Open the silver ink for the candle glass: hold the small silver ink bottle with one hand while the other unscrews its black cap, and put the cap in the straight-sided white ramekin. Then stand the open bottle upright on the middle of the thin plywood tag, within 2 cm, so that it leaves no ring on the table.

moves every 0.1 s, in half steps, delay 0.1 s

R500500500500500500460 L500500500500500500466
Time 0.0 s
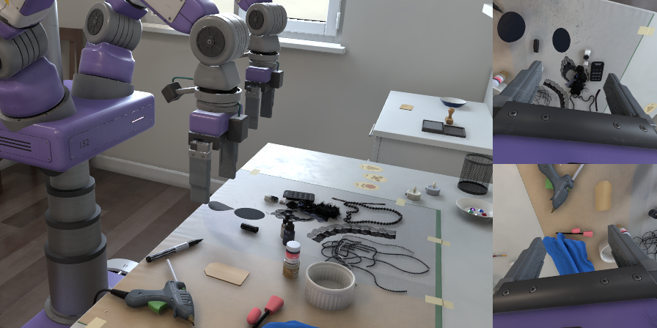C522 R492581422500600500535500594094e430488446 L512581517500600500535500594094e466478555

R501500504500516500460 L501506494495488507500
R500500512500542500460 L503514484485472518500
R501500516500558500500 L505518481480462523500
R501500518500560500460 L508520479480458523500
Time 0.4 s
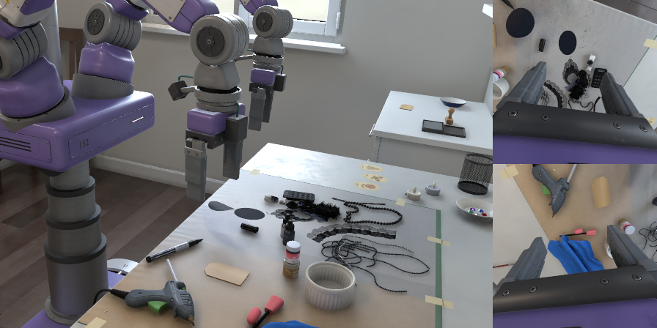C522 R492581424500600500559500581077e431487449 L513584515490599490517512598067e470482557

R501500516500560500463 L506518477478458525500
R502500514500560500500 L506518477478458525500
R501500518500560500500 L510518477478458525500
R501500518500562500500 L510516477478458525500
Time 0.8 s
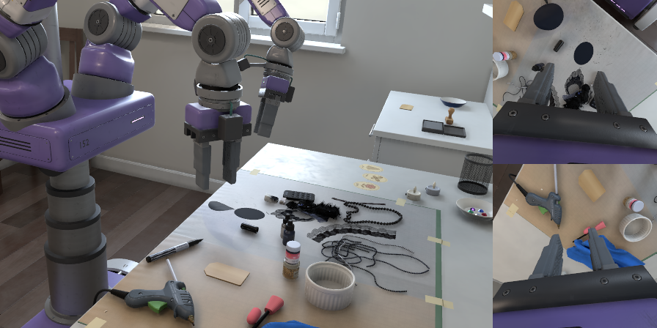C522 R493581428500600500589500545040e433485453 L515588509478593469481527594060e478489561

R499500516500562500500 L510516479480458523500
R499500516500560500500 L510516477480458523500
R501500516500560500500 L510516475478460523500
R501500516500560500500 L512516478478460525500
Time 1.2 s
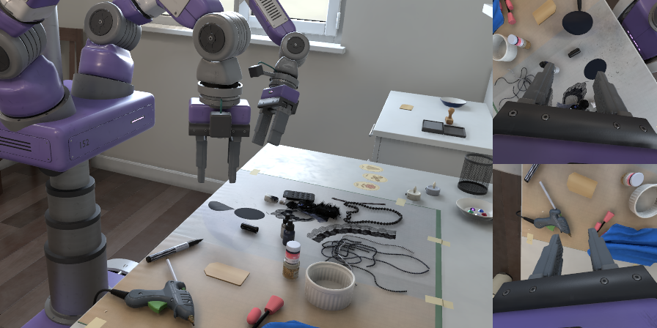C522 R493581431500600500600500499040e434484458 L517592504475582448448534578060e483495566

R501502518500560500500 L512516478478458525500
R501502518500560500500 L514518478478458523500
R501500516500560500500 L513520480480458523500
R501500516500562500500 L515520480480458525500
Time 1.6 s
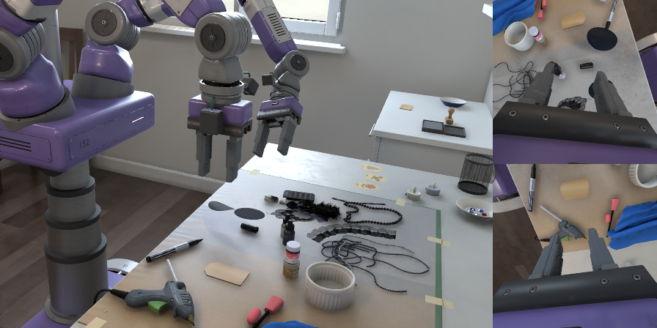C522 R493581435500600500589500454040e436483463 L520596499482567428420532551060e488503572

R501500516500562500500 L516522478478458525500
R501500516500560500500 L516526478478458523500
R499500518500560500500 L518530479478458523500
R499500518500560500500 L520534479478460525500
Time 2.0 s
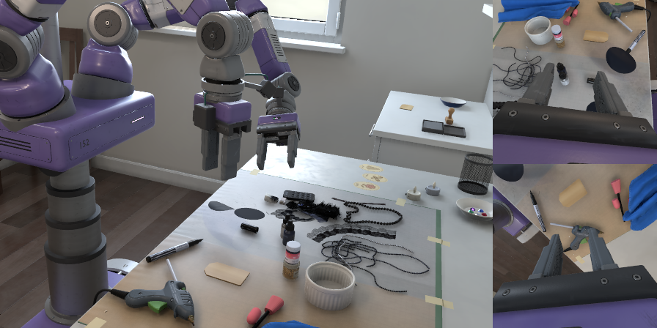C522 R493581439500600500558500419040e438482469 L523601494496552415404521517060e492515580

R501500516500560500500 L522546477480460523500
R501500516500560500500 L522562475482460521500
R501500516500560500500 L520564479483468517500
R501500516500560500500 L515552484488476512500
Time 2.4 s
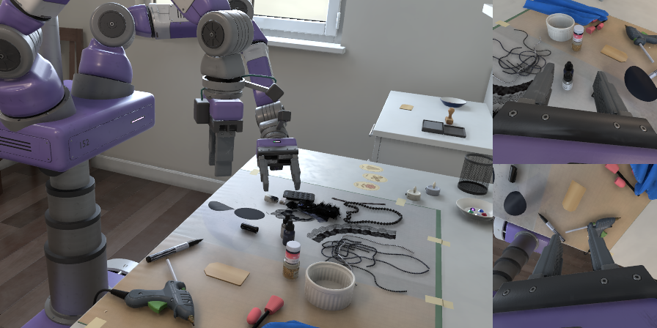C522 R493581443500600500515500401040e439482475 L528614489513540409401504487060e494536587

R500500512500546500500 L510532489493484507500
L503514496
hold
L500500500
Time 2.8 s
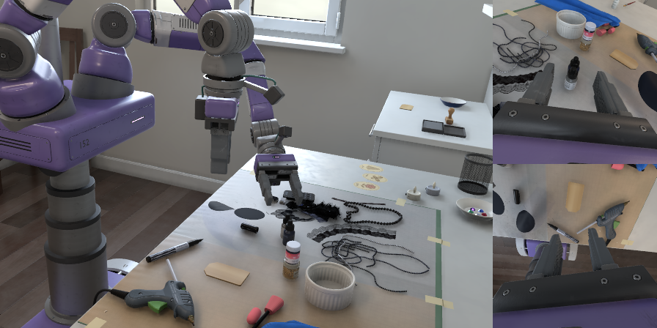C522 R493581444500600500495500400040e440482478 L529618488518538409402500480060e494543588

R500500500500500500500 L500500500500500500486
L501508492
L503524482
L504536474
L507542471
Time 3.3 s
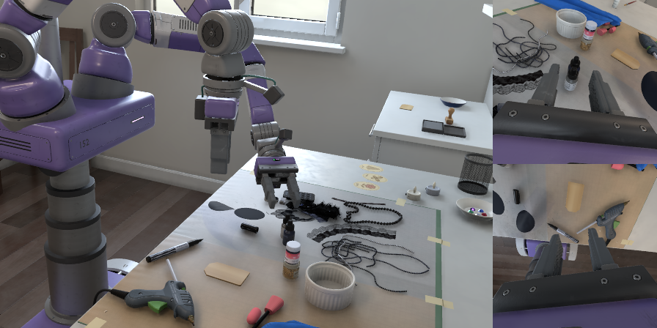C522 R493581444500600500494500400040e440482478 L530620486518537409402500480046e494545586

L506542475
L506538479
L504532487
L501526492
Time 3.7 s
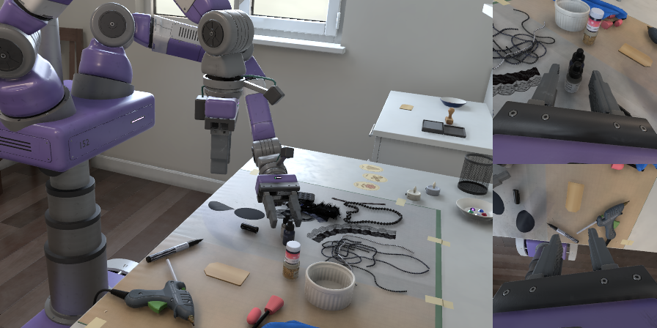C522 R493581444500600500495500400040e440482478 L531629481518537409402500480046e494553579

L501518496
hold
hold
L500500500500500500464
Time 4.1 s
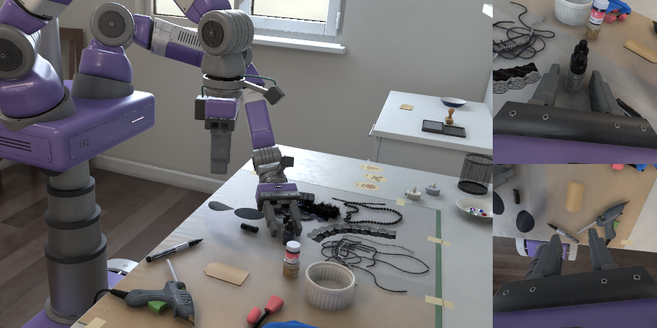C522 R493581444500600500495500400040e440482478 L531633479518537409402500480046e494556576

hold
hold
hold
hold
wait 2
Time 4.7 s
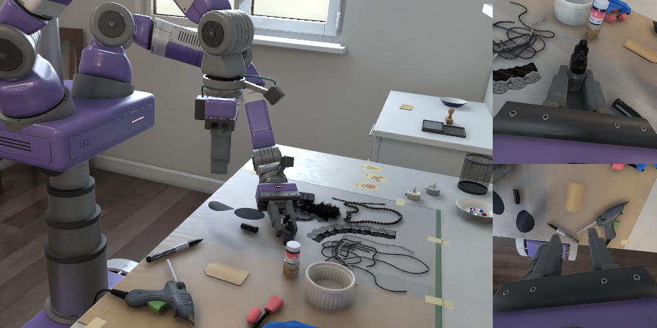C522 R493581444500600500495500400040e440482478 L531633479518537409402500480023e494556576

hold
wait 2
L500478502508500501500
L499456506517500505500
L499436508525500506500
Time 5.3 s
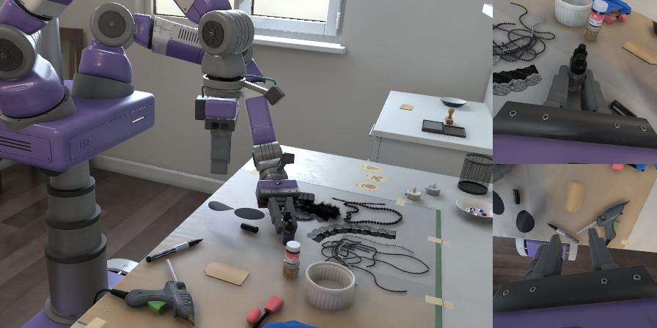C522 R494581444500600500495500400040e440482478 L531630480518541411402500480023e494554577

L496424510529500507500
L491424505531498507500
L484436497531494507500
L476462488525488508500e493458503
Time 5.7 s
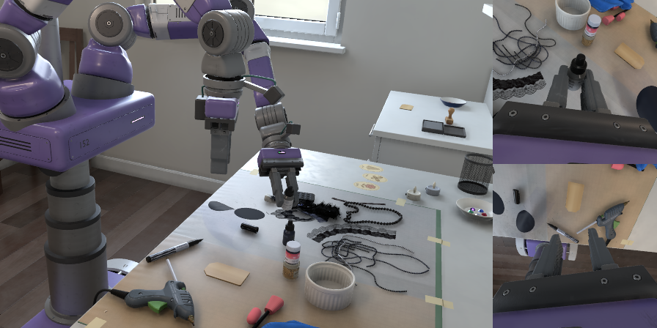C522 R493581444500600500495500400040e440482478 L530614481517561422402500479023e495529575

L470482483519486507500e502538547
L472490483515484505500e505558541
L463494476515478505500e505548507
L454498462513472504500
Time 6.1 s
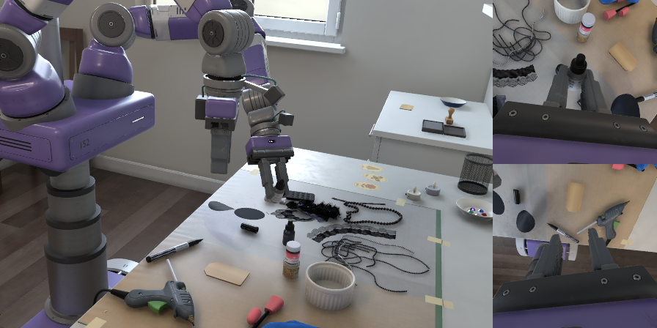C522 R494581444500600500495500400040e440482478 L523610478522573435406499467023e495530579

L450502459504470499500
L452502460495470491500
L458498463486472488500
L463496464480478485500
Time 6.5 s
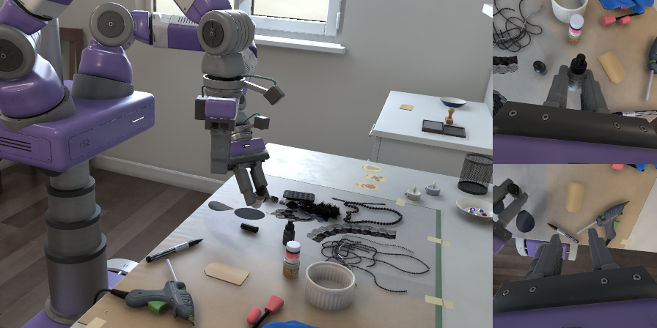C522 R494581444500600500495500400040e440482478 L512610469537572442415501447023e496541574

L471496469479480482500
R502502502 L474496473477482480500
R505514517 L474496473477484480500
R511530532 L474496475477484480500
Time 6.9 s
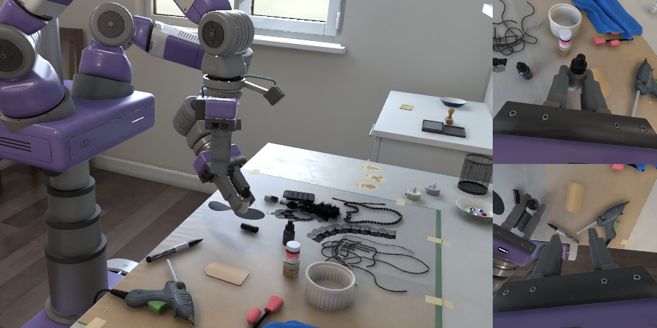C522 R494582445500600500494500400040e440482478 L506609462555556438424502435023e494557569

R518542548 L474496475477484482500
R521548554 L475496478478486484500
R517540545 L486498488487492490500
R511528534
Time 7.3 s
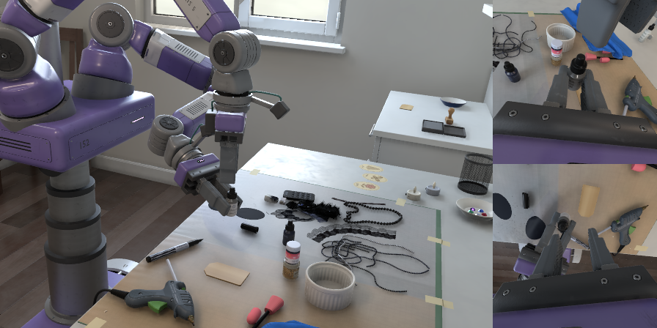C522 R498592456500600500495500400040e446487484 L500608457568538437432499426023e489572561

R507514517
R501506504
hold
hold
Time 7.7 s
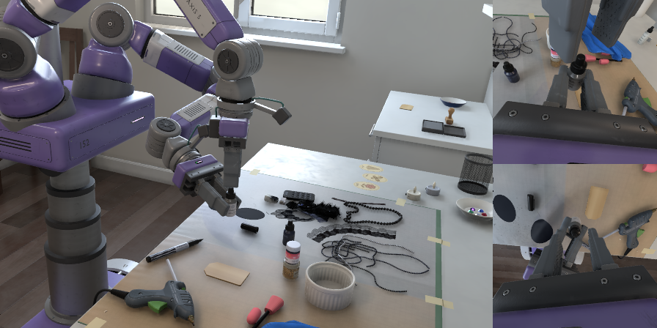C522 R499594458500600500495500400040e447488485 L500608457568537437432500426023e489572561

R500510500500500500492
R502522500
R502528500 L500500500
R500526500
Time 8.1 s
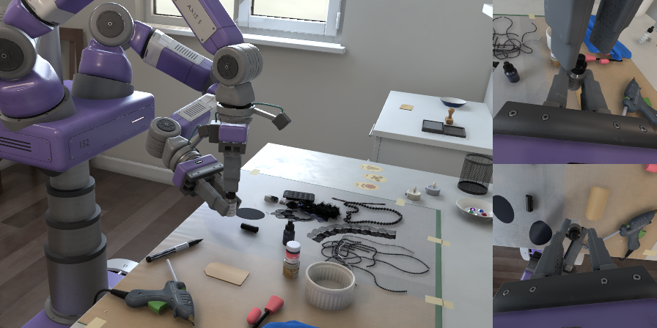C522 R499597458500600500495500400032e448489484 L500608457568537437432500426023e489572561

R498520500
R500514500
hold
hold
